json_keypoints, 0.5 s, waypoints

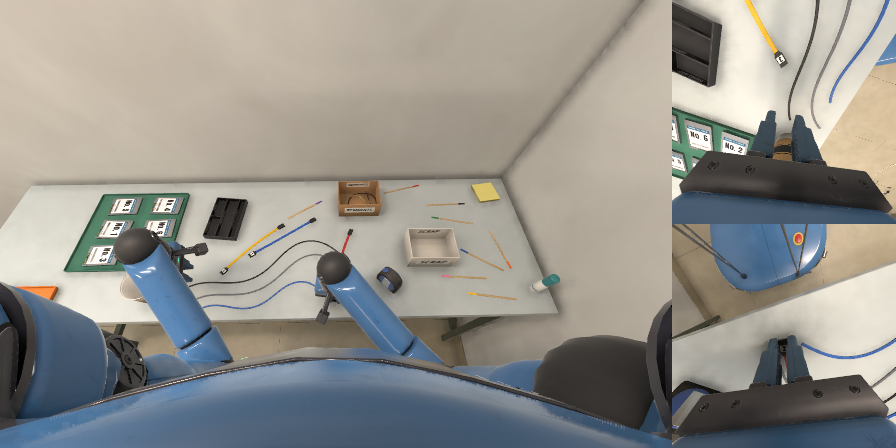R 317 8 815, 0 -1 -100, 11 99 -1, 13. L 355 415 891, 12 8 -99, -98 -15 -13, 25. Base. Camera 98 1 1596, 51 1 -86, 2 -100 0
{"right": {"points": [316.9, 9.0, 934.7, 314.7, -8.2, 814.8, 318.4, 24.9, 814.6]}, "left": {"points": [340.3, 405.7, 1010.1, 332.7, 411.7, 888.4, 376.7, 418.3, 894.2]}, "base": [0.0, 0.0, 0.000]}

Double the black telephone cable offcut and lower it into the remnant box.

{"right": {"points": [318.6, -3.1, 951.5, 318.2, -12.3, 831.4, 319.5, 7.6, 831.5]}, "left": {"points": [340.5, 405.1, 1009.8, 332.8, 411.4, 888.1, 376.8, 418.1, 893.9]}}
